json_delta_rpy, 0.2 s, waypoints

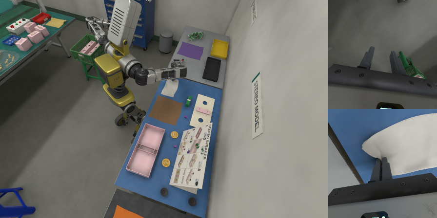R 488 -135 801, -4 -2 -100, -87 -48 5, 3. L 330 359 952, 0 0 -100, -85 52 0, 40. Base. Camera -367 -807 1932, 41 35 -84, 74 -67 8

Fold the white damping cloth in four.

{"right": {"position": {"x": -12.3, "y": -7.4, "z": 31.0}, "rotation": {"roll": 0.7, "pitch": -1.3, "yaw": 0.0}}, "left": {"position": {"x": -0.4, "y": -0.2, "z": 0.6}}, "base": {"forward": -0.1, "left": 0.0, "turn_left": 0.0}}
